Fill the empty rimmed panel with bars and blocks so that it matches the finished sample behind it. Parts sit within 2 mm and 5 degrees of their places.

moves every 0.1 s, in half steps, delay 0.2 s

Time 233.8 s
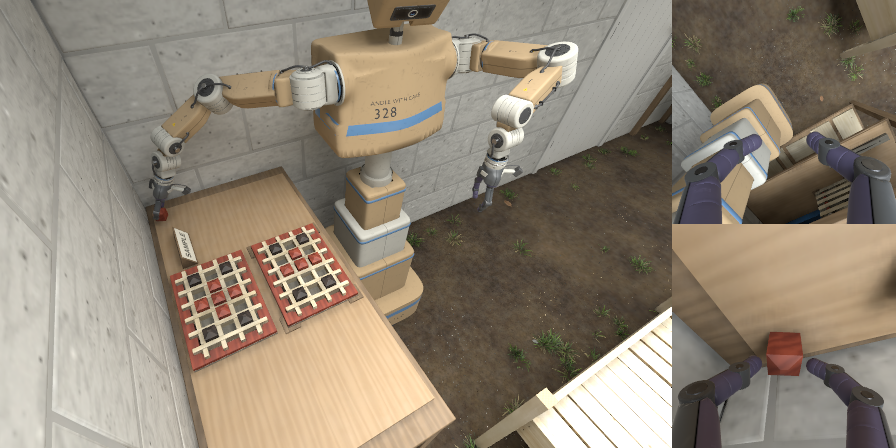C547 R348717472459591497508500400045t500469646i500531646e416619496 L619685451500600501497501400045t500531646i500469646e653592486

Rt500505500i500496500
Rt500505500i500496500
Rt500505500i500496500
Rt500502499i500496499
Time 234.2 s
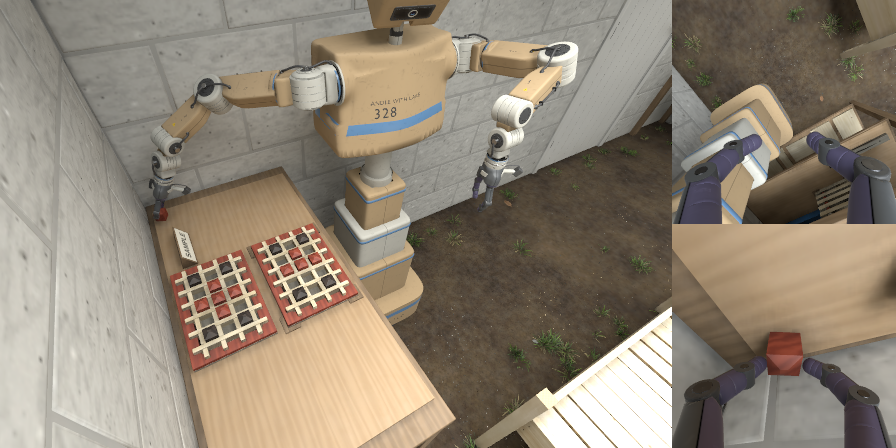C547 R348717472459591497508500400033t500476646i500526646e416619496 L619685451500600501497501400045t500531646i500469646e653592486

Rt500509497i500485496
Rt500516493i500474490
Rt500519493i500472489
R504484501t500520493i500472489
R506462499500498500500t500519493
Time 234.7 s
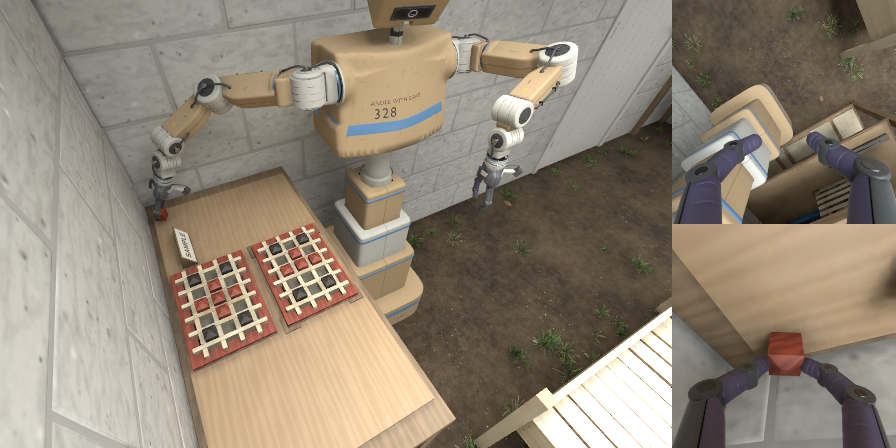C547 R348717472459591497508500400029t500478645i500524646e416619496 L619685451500600501497501400045t500531646i500469646e653592486

R519444496500492500500
R538432486500484500500
R559436474500476500500
R578452464500468500500
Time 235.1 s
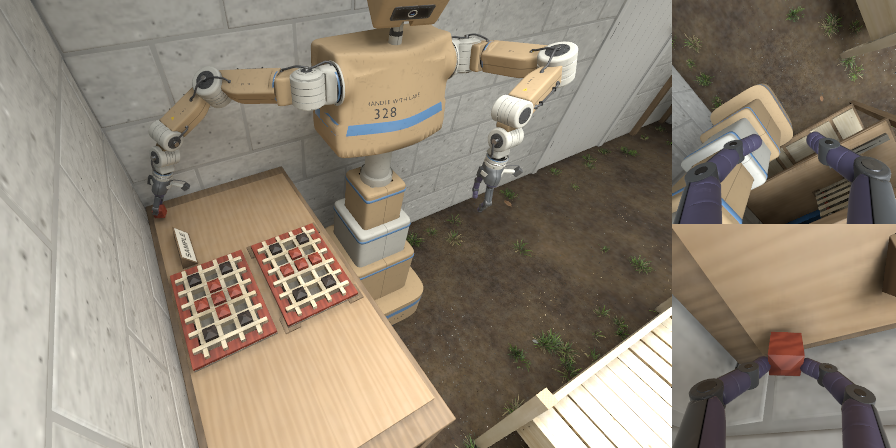C547 R351708470459591495512500401028t500479645i500524646e416610502 L619685451500600501497501400045t500531646i500469646e653592486

R589468458498462498500e508448518
R591486457498460498500e504440493
R596496456498460498500e500440473
R596498456498462500500e498448461
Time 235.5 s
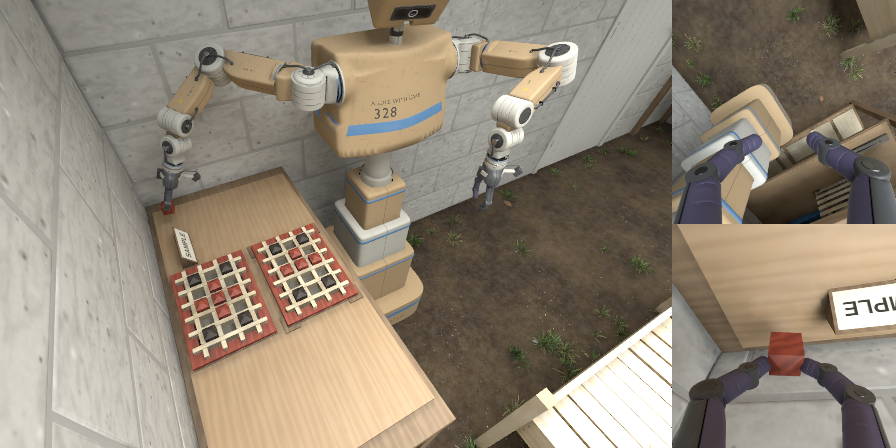C547 R367699462461591486535501406028t500479645i500524646e418597506 L619685451500600501497501400045t500531646i500469646e653592485

R593498459498462500500e498454452
R593500461500462498500
R593498459500460498500
R593496457498460498500
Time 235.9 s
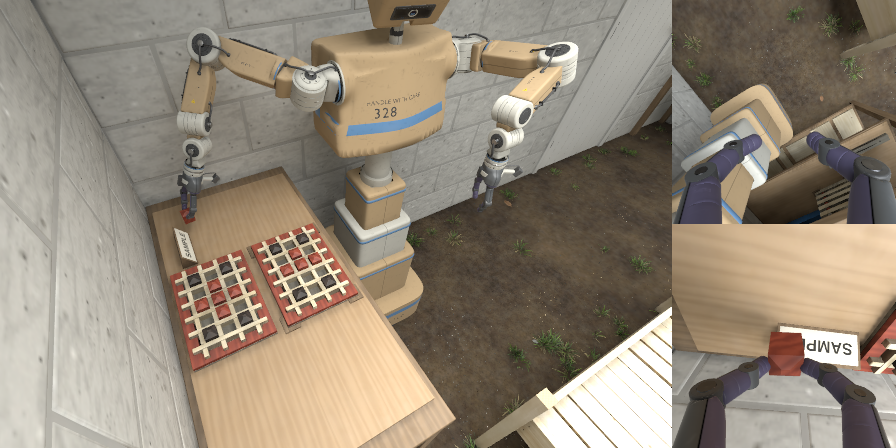C547 R387700452467591476560501420028t500479645i500524646e418587498 L619685451500600501497501400045t500531646i500469646e653592485

R593496457498460500500
R593498457498462500500
R591498457500462500500
R592496455500460498500
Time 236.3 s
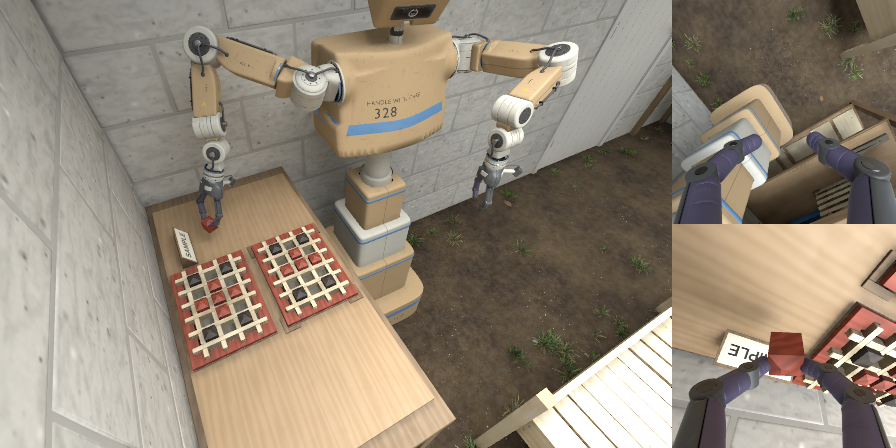C547 R408699442476591467581500441028t500479645i500524646e417587494 L619685451500600501497501400045t500531646i500469646e653592485

R591496457500460498500e492518463
R591498457498462500500
R591498457498462500500
R593496457498460498500
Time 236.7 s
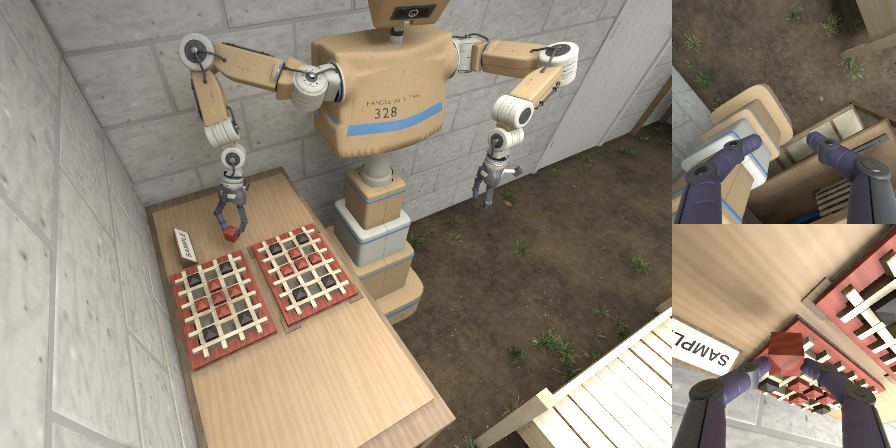C547 R427699431487592462594500467028t500479645i500524646e415591485 L619685451500600501497501400045t500531646i500469646e653592485

R593496457500460498500
R591496457500462500500
R591496457498462500500
R591498457498462500500
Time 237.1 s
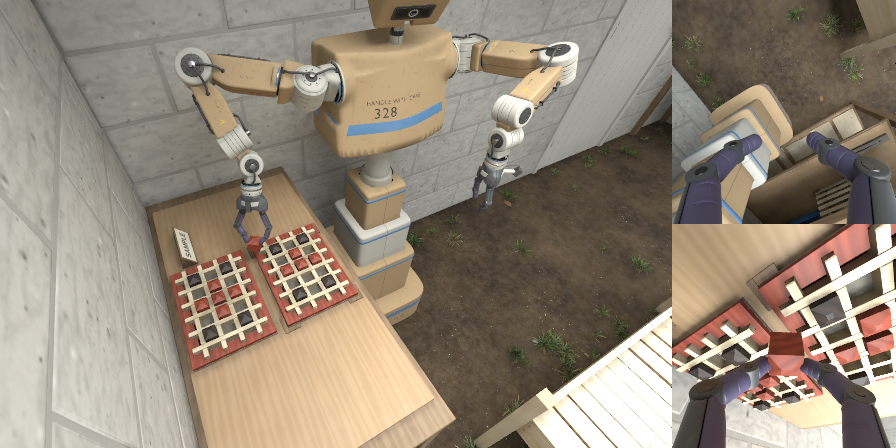C547 R448700421499591460600500496028t500479645i500524646e415596471 L619685451500600501497501400045t500531646i500469646e653592485

R589498456500462500500
R591498457500462500500
R589500458500464500500
R582506461500466500500
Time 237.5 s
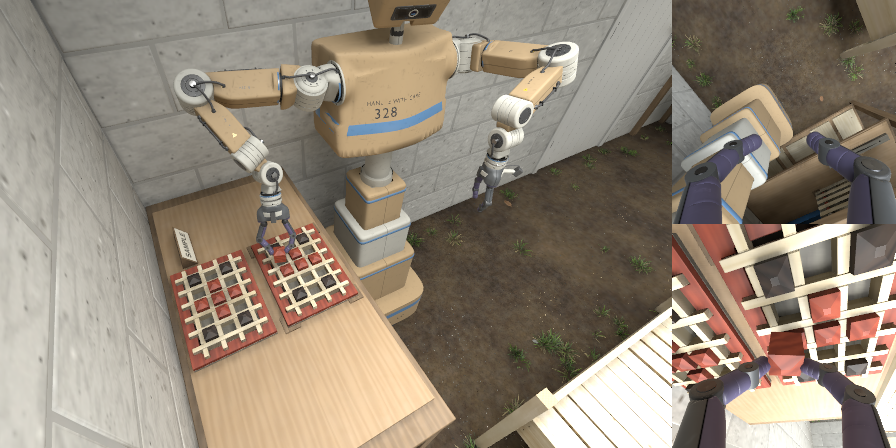C547 R467700410510591460597500524028t500479645i500524646e418604455 L619685451500600501497501400045t500531646i500469646e653592485

R564518471500474500500
R538532484498484500500
R513530497
R503514503
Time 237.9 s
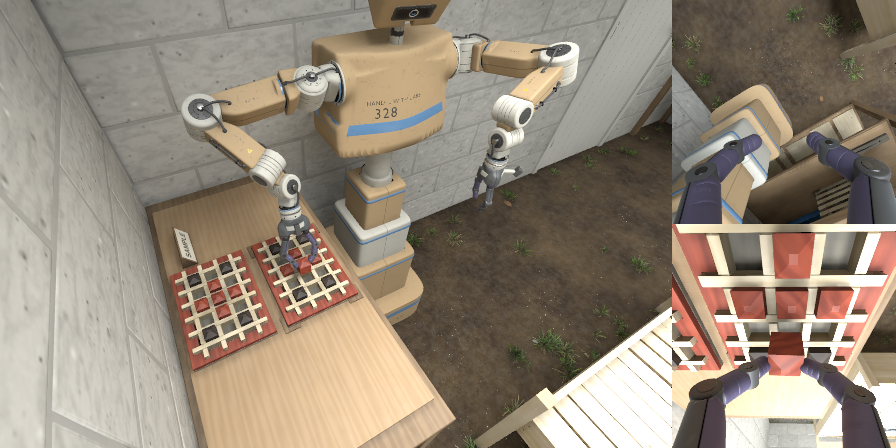C547 R483703402519591464589500545028t500479645i500524646e424612443 L619685451500600501497501400045t500531646i500469646e653592486

hold
hold
R500498502
hold
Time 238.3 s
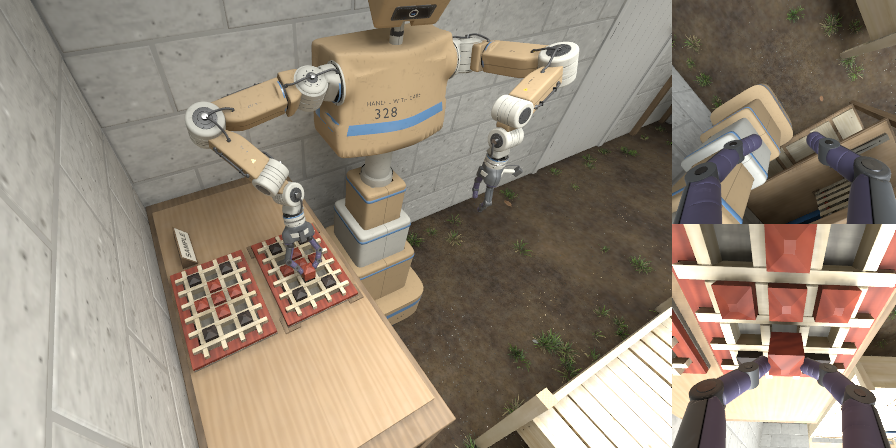C547 R484707402519591464589500546028t500479645i500524646e425613442 L619685451500600500497500400045t500531646i500469646e653592486

hold
R499498504502500500500
R499502504
R499506504502498500500
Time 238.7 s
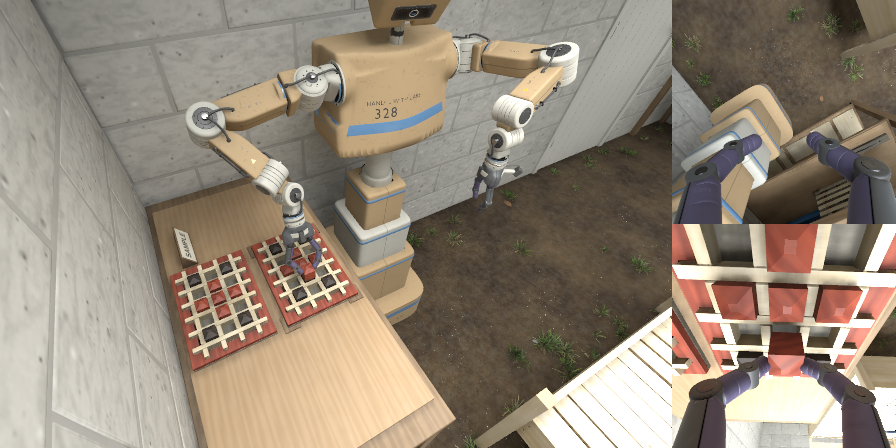C547 R484707402519591464589500546028t500479645i500524646e425613442 L619685451500600501497501400045t500531646i500469646e653592486

R497508503
R500508502
R502508502
R501508504
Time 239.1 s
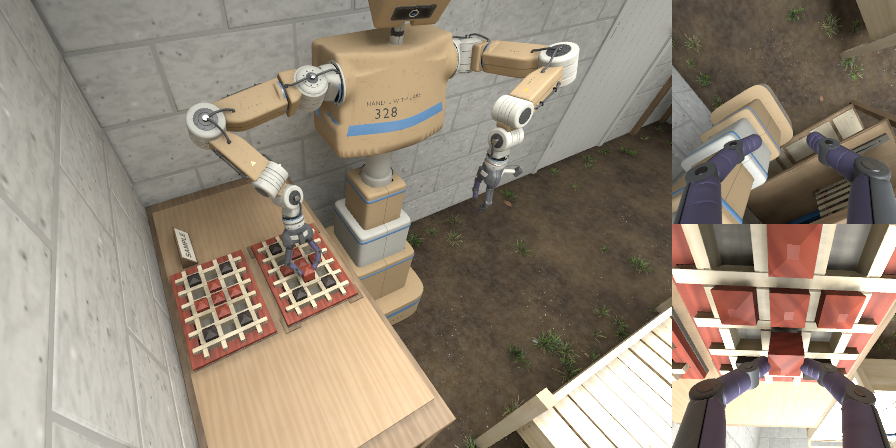C547 R484709402519592465588499547028t500479645i500524646e425613441 L619685451500600501497501400045t500531646i500469646e653592486

R500508502
R500508502
R502508502
R501508504
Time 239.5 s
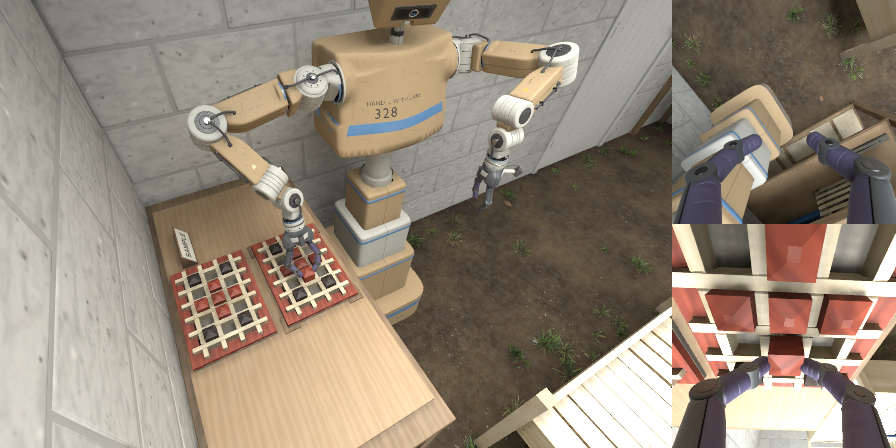C547 R483712402519592465588499547028t500479645i500524646e426614441 L619685451500600501497501400045t500531646i500469646e653592486

R501508504
R500508502
R500506502
R502502502
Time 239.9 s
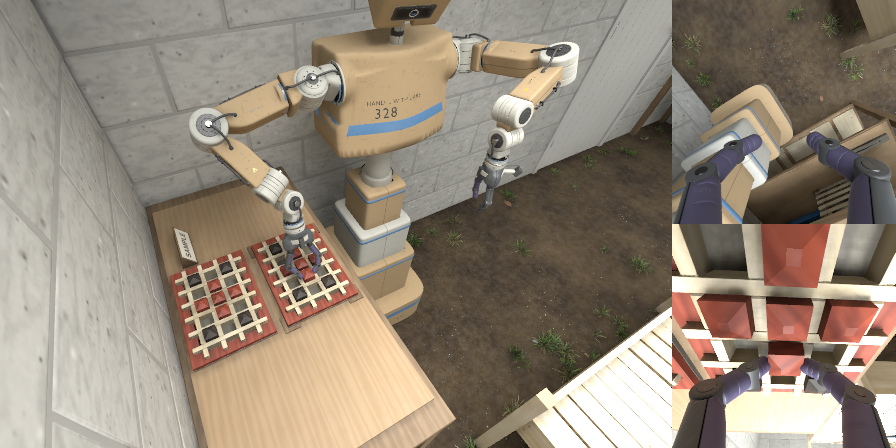C547 R483714402519592465588499547028t500479645i500524646e426616440 L619685451500600501497501400045t500531646i500469646e653592486

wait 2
Rt500513496i500479493
Rt500504499i500494499
Rt500499500i500501500
Rt500497500i500503500
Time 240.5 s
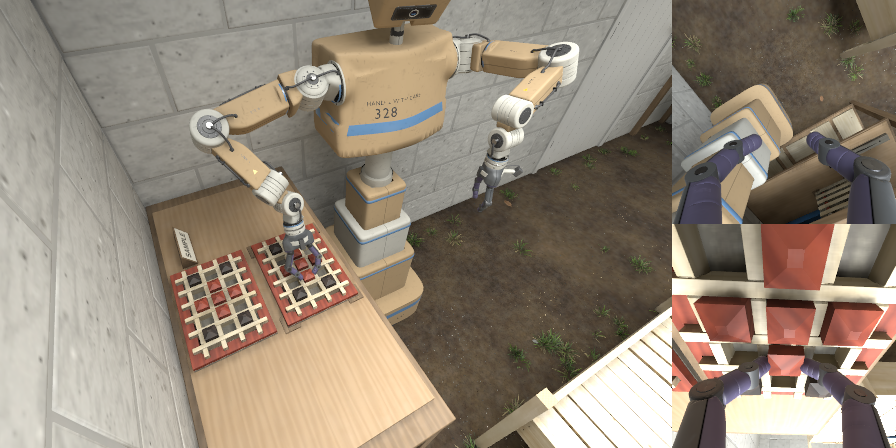C547 R484715402519592465588499547029t500478646i500524646e426616440 L619685451500600501497501400045t500531646i500469646e653592485

Rt500494500i500505500
Rt500479500i500518500
Rt500474499i500523499
Rt500481500i500523499
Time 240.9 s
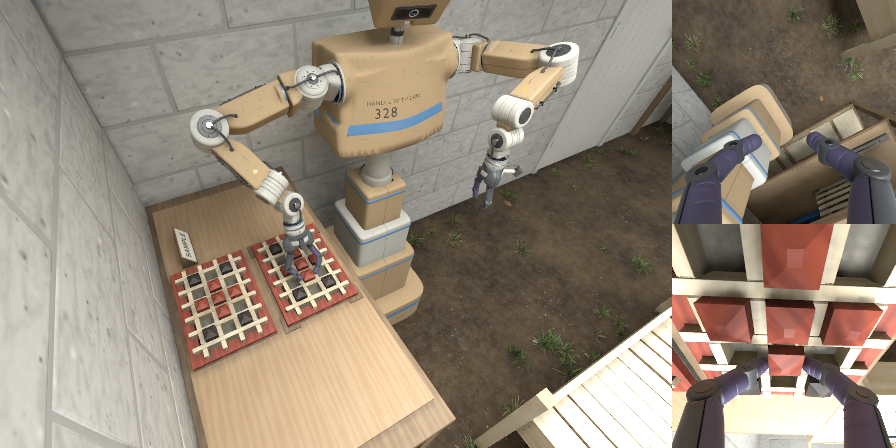C547 R484715402519592465588499547037t500474646i500528646e426616440 L619685451500600501497501400045t500531646i500469646e653592485

Rt500495500i500508500
Rt500503501i500498501
hold
Ri500495500
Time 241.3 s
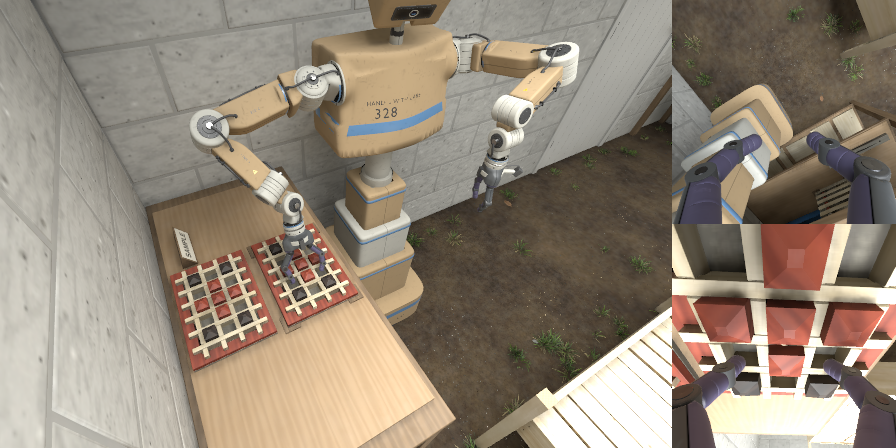C547 R484715402519592465588499547078t500454646i500548646e426616440 L619685451500600501497501400045t500531646i500469646e653592486

Rt500501500
hold
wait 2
R500490502
R499472504
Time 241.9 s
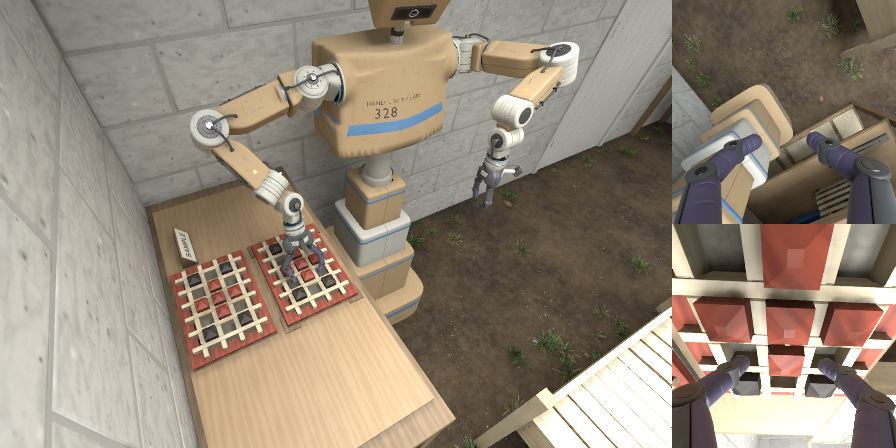C547 R484715402519592465588499547070t500456646i500543646e426616440 L619685451500600501497501400045t500531646i500469646e653592486

R501452504
R502432502
R502418502
R502414502
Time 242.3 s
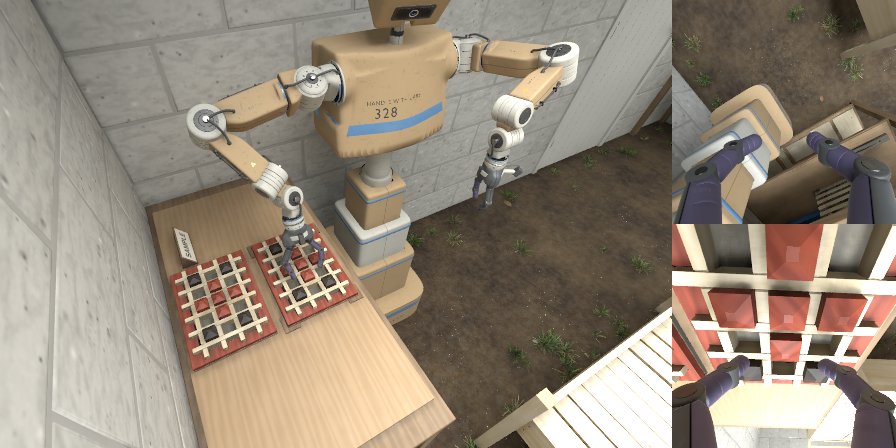C547 R484706402519592465588499547070t500456646i500543646e424612443 L619685451500600501497501400045t500531646i500469646e653592486

R502416502
R500428502
R500446502
R500470502
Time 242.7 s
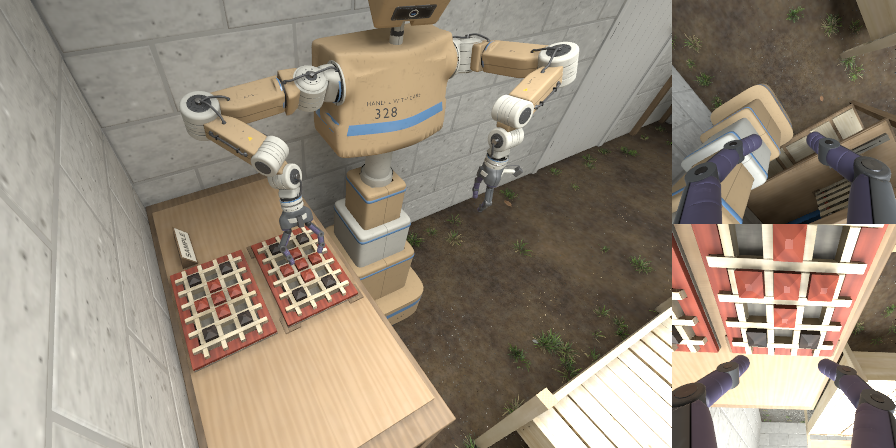C547 R484689402519592465588499547070t500456646i500543646e422607446 L619685451500600501497501400045t500531646i500469646e653592485

hold
hold
hold
R502496502
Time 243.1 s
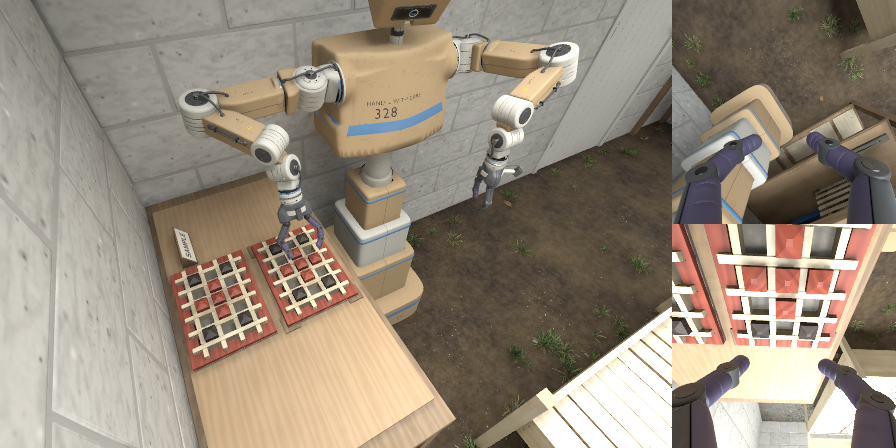C547 R483685402519592465588499547070t500456646i500543646e422607446 L619685451500600501497501400045t500531646i500469646e653592485

hold
hold
hold
hold
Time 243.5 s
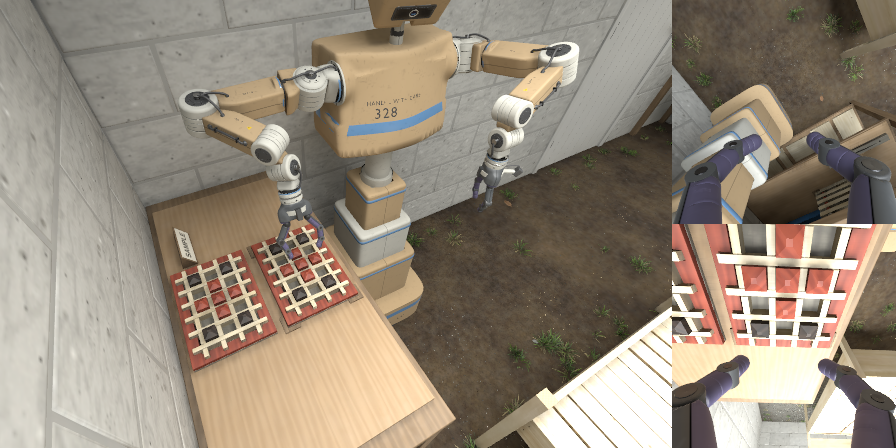C547 R483685402519592465588499547070t500456646i500543646e422607446 L619685451500600501497501400045t500531646i500469646e653592486

hold
hold
hold
hold
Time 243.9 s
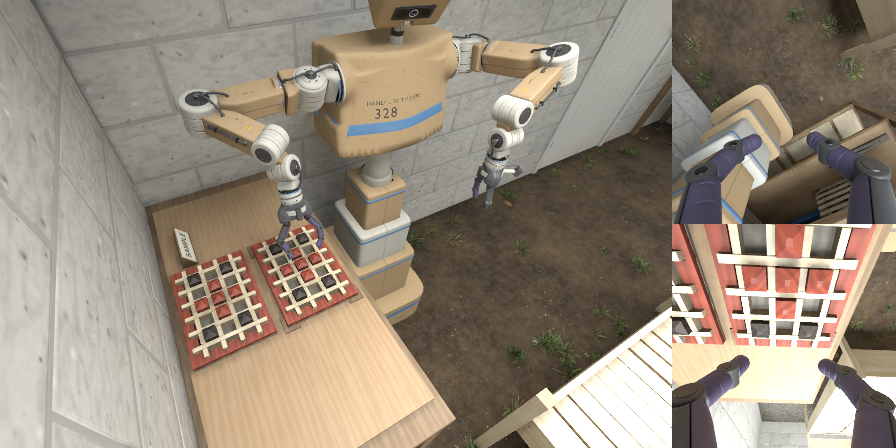C547 R483685402519592465588499547070t500456646i500543646e422607446 L619685451500600501497501400045t500531646i500469646e653592486

done
